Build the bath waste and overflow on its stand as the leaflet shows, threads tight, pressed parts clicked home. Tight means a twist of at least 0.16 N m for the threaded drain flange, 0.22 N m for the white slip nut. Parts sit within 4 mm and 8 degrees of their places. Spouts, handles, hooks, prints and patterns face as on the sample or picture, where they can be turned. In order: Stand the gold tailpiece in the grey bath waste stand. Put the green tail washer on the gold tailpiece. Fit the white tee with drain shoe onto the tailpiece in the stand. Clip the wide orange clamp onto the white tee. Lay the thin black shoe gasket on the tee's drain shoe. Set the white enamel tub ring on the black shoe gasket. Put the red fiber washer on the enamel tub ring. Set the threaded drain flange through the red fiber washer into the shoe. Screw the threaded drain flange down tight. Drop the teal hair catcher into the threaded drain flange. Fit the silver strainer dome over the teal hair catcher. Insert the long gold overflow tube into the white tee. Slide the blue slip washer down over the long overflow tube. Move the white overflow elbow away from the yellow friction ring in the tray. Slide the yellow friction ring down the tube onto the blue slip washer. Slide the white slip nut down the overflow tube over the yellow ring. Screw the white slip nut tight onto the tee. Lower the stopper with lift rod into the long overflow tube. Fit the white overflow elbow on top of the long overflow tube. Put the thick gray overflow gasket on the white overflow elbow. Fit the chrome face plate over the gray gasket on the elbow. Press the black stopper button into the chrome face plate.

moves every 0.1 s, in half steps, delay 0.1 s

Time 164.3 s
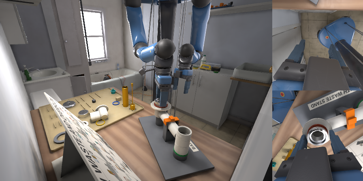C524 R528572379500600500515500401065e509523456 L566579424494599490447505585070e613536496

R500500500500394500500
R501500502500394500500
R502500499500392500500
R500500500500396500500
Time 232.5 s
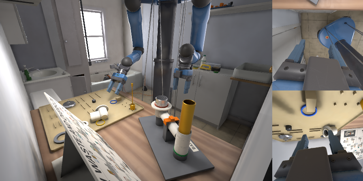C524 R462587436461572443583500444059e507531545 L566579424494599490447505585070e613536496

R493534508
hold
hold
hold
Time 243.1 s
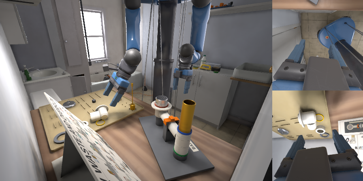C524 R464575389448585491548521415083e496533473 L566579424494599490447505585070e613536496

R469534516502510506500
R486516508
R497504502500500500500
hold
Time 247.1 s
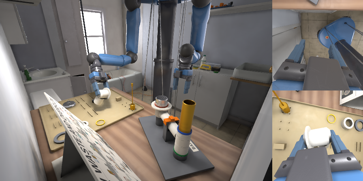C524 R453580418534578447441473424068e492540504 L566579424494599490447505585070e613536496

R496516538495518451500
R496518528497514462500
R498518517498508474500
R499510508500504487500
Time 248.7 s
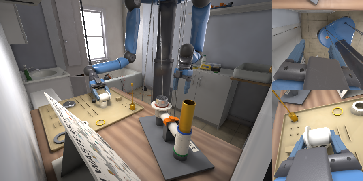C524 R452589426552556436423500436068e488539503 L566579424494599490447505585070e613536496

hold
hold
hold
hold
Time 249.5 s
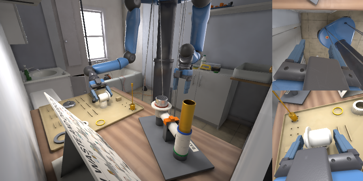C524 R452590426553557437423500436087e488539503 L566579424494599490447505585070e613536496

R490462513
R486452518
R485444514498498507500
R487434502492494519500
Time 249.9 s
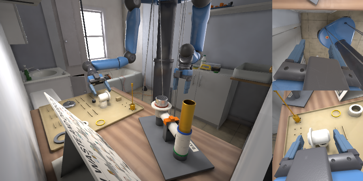C524 R449581430552557437423500436087e489539504 L566579424494599490447505585070e613536496

R492434483490488533472
R500442460485482547500
R504458446484478555500
R506476442485476557500
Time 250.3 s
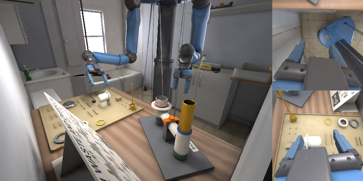C524 R448567424541565436435472430080e490540504 L566579424494599490447505585070e613536496

R506490442488476557500
R507500447488474557500
R506506452490474556500
R504510456492474556500
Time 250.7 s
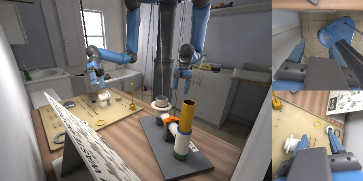C524 R449566412523573436469443424059e492540504 L566579424494599490447505585070e613536496

R506514458496472558500
R504516459498472557500
R504518459501472554500
R504522459502472556500
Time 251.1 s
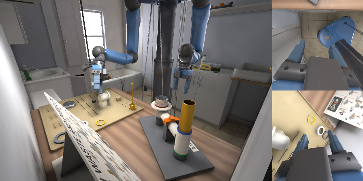C524 R450569402503578437513437423059e493540504 L566579424494599490447505585070e613536496

R504526459505472556500
R505530461507472555500
R505534461510472556500
R505544461511472554500
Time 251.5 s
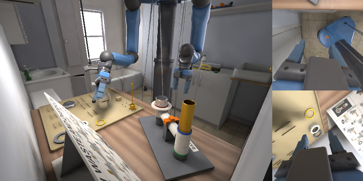C524 R451576393483578440554456428059e493540502 L566579424494599490447505585070e613536496

R504554459513474553500
R504562462515476549500
R504560472512480539500
R502548483509486526500
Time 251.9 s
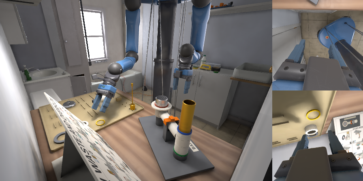C524 R452588384464573442579490439059e493539496 L566579424494599490447505585070e613536496

R501530492507492515500
hold
R500502503
hold
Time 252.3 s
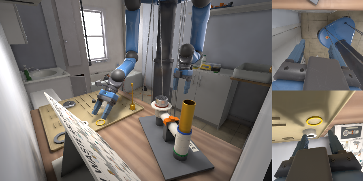C524 R453593382460572443582500443059e493539493 L566579424494599490447505585070e613536496

hold
hold
R498514501500502500497
R498526501
R499530498
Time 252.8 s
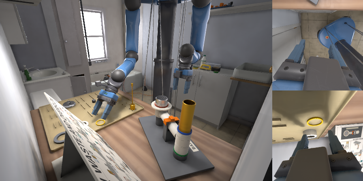C524 R453595382460572443582500442059e493539493 L566579424494599490447505585070e613536496

R497528500
R498522501
R500514500500500500460
R502506499500500500460
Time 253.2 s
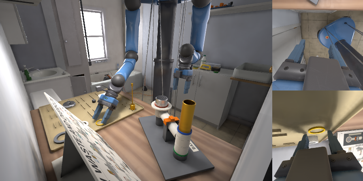C524 R452601382460572443582500442056e492538491 L566579424494599490447505585070e613536496

R501504502500500500490
R501504502500500500490
R501502502500500500490
R501492502502500499490
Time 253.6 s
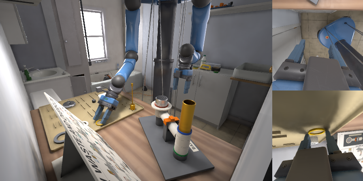C524 R452602382459571443582500442045e492538491 L566579424494599490447505585070e613536496

R501476502
R503454498500498500500
R509436496
R522420489500496500500
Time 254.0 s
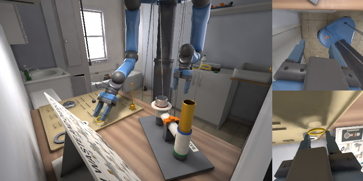C524 R453594382460572443582500443045e493539492 L566579424494599490447505585070e613536496

R534410482502492499500
R548408474502490499500
R560412467502490499500
R569418462502488499500
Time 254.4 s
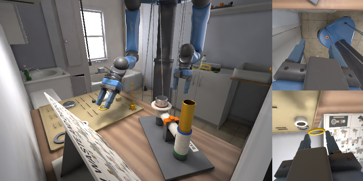C524 R462575378464573441585500448045e493538492 L566579424494599490447505585070e613536496

R575424460502486499500
R579432458500484500500
R582438455500482500500
R588442453502482499500
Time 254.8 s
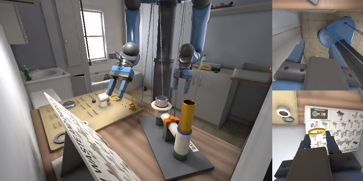C524 R479558368471573438591500458045e495537483 L566579424494599490447505585070e613536496

R589446452502482499500
R591452451500482500500
R592458450497482500500
R594460451497482500500
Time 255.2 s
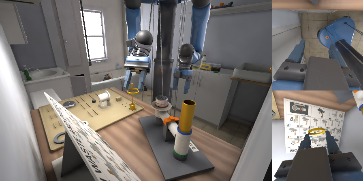C524 R499547357480573435596500471045e500532471 L566579424494599490447505585070e613536496

R595464450499484498500
R597470449500486500500
R597476449498488501500
R591484451497490500500
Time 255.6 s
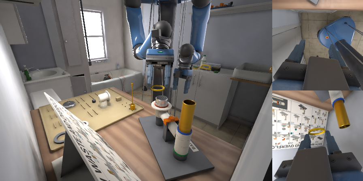C524 R521540346487573433598501482045e508525460 L566579424494599490447505585070e613536496

R580494457497492500500
R560500470
R538504481499496498500
R518504491
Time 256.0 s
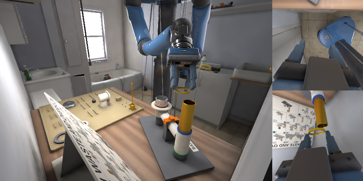C524 R537539338490572431599501487045e516517451 L566579424494599490447505585070e613536496

hold
hold
hold
R503508485
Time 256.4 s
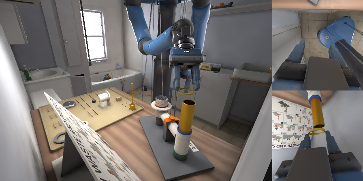C524 R538539337492572431599500488045e517516450 L566579424494599490447505585070e613536496

R507514470
R507516470
R503522478
R502522489
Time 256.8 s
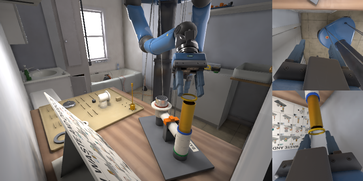C524 R539542331491572431599500488045e518513447 L566579424494599490447505585070e613536496

R500518500
R500518503
R500526503
R500542500
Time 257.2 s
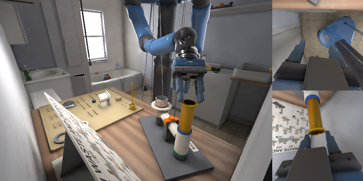C524 R539547330492571431599500488045e518512446 L566579424494599490447505585070e613536496

R500554500
R500562500
R498564501
R498562501
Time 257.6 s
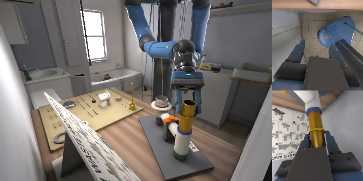C524 R539558330491572431599500488045e518513446 L566579424494599490447505585070e613536496

R498558501
R500546500
R499532498
R500522497
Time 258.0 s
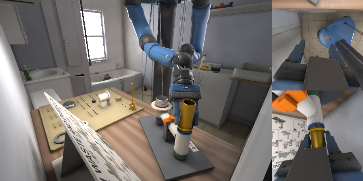C524 R539568331492572431599500488045e518512445 L566579425494599490447505585070e613536496

R499518496
hold
R499512498500500500500
hold
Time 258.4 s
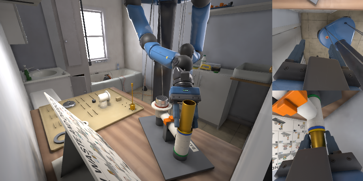C524 R539570330491571430599500488045e518510444 L566579425494599490447506585070e613536496

hold
R499506498
R497500500502500499511
hold
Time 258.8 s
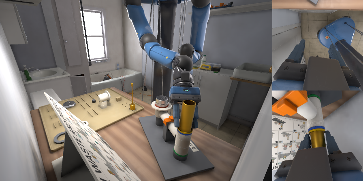C524 R539570330491571431599500488045e518510444 L566579425494599490447505585070e613536496

R500500500
hold
R501496502
R501488514
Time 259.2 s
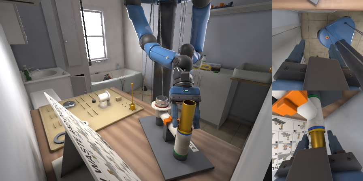C524 R539570330491572431599500488056e518511445 L566579424494599490447505585070e613536496

R503480528
R505472539
R502468546
R484470552502504499500
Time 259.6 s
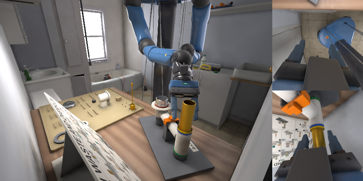C524 R540565337491572431599500488056e517517451 L566579424494599490447505585070e613536496

R462474552505510496500
R428486550506516495500
R400498546510522493500
R386506544511526492500
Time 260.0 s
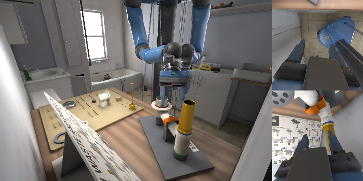C524 R529560349488575435598498479056e512526461 L566579424494599490447505585070e613536496

R382512540511530492500
R381518535513538490500
R383522531513542490500
R383526531512546493500
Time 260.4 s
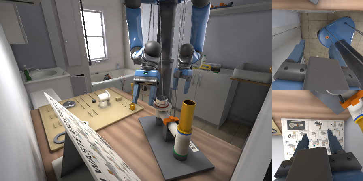C524 R502563357479581446589493455056e503530467 L566579424494599490447505585070e613536496

R383528531514548495500
R383530528510548497500
R383534528509548498500
R386538529506546501500
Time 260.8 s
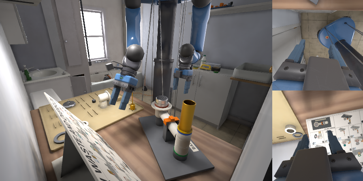C524 R476570364466586464566495425056e497529465 L566579424494599490447505585070e613536496

R389540526504542502500
R393546524502538503500
R397550523502532506500
R409556522502526506500
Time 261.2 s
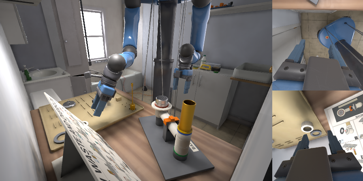C524 R452580370455587479540498408056e490527462 L566579424494599490447505585070e613536496

R422560519501520504500
R444550512500514503500
R470536507500508503500
R490516503
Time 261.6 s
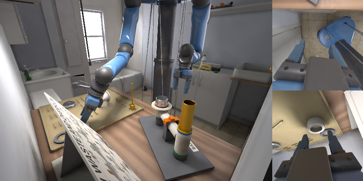C524 R436592373450586486527500404056e484524458 L566579424494599490447505585070e613536496

R500504503500502500500
hold
R500498500
R500500500500498500515
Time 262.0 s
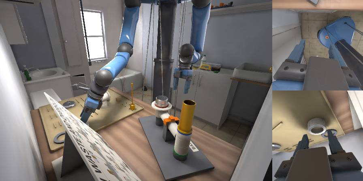C524 R436593374450586487525500403056e483523457 L566579424494599490447505585070e613536496

R500500500
hold
hold
R500502500
